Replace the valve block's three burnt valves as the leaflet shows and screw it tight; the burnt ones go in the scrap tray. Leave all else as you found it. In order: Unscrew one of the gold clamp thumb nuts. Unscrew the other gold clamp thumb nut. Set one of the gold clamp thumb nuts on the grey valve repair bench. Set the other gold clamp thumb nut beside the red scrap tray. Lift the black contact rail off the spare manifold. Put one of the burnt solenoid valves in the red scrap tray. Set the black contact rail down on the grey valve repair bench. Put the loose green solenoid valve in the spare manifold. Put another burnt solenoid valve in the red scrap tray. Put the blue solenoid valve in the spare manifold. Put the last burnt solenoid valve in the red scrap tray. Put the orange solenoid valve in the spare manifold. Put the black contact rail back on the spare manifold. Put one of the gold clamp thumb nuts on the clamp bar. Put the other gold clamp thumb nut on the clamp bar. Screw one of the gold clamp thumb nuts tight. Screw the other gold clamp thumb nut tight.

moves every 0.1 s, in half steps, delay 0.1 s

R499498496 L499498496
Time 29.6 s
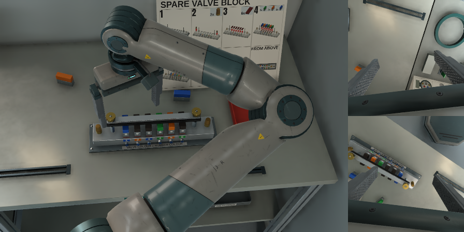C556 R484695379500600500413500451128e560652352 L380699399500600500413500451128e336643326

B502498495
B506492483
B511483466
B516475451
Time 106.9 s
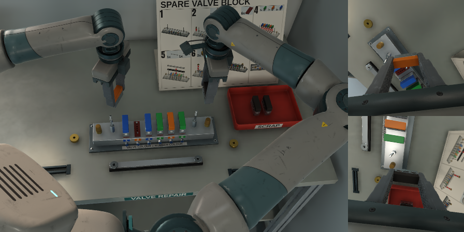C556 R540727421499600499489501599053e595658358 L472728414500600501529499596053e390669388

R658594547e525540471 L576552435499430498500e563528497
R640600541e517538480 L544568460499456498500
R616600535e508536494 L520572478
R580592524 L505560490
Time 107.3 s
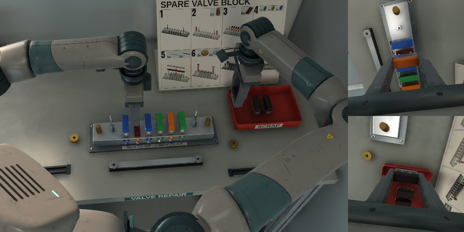C556 R564742429499600499489501599053e600665352 L485736404499600500491500600053e401672387

R546578514 L499544496
R521558506 L497524497
R506540500
R499520498
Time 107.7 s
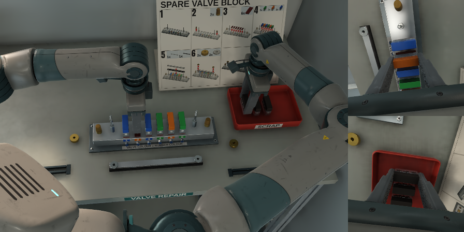C556 R572755431500600499489501599053e600670352 L485743404500600500489500599053e402677387

hold
hold
R499498498
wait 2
L499498498
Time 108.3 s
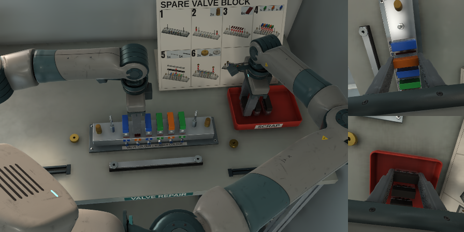C556 R572757431500600500489500599053e600671353 L485743404500600500489500599053e402677387

L499500498
L499504498
L497508497
L497512497
L497514497
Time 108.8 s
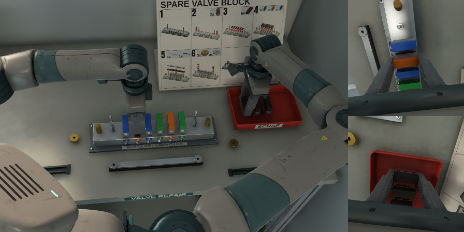C556 R572757431500600500489500599053e600671353 L485744404500600500489500599053e402678387

L499514498
L499512498
hold
hold
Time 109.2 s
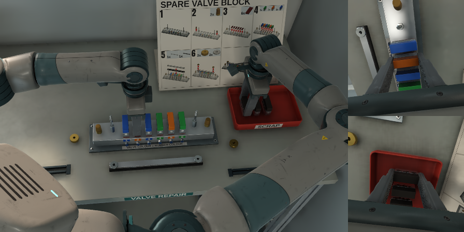C556 R572757431500600500489500599053e600671353 L485747404500600500489500599053e402679387

hold
R499498498500500500517 L497502497500500500517
hold
hold
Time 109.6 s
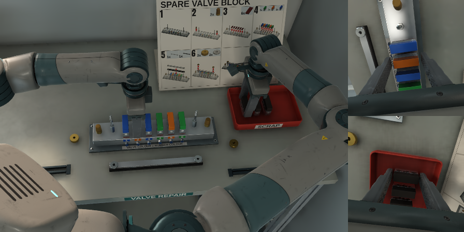C556 R573757431500600500489500599070e600671353 L485747404500600500489500599070e402680387

hold
R497490497 L499490498
R497478497 L499476498
R497458497 L497454497
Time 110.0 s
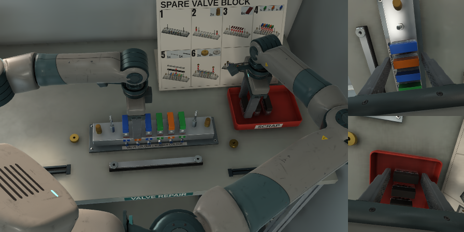C556 R572757431500600500489500599070e600671353 L485747404500600500489500599070e402680387

R496432495 L498428494
R486418483 L491420484
R470416465 L481426469
R447434438 L468450443
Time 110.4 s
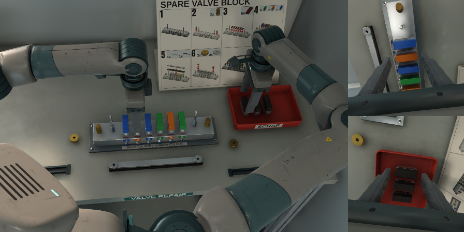C556 R572747430500600500489500599070e601668351 L485737403500600500489500599070e401675387

R426456410 L454472421e454482502
R410478390e522494461 L444496403e443496501
R401490380 L438516393e442514502
R395496374 L442540397e450532500
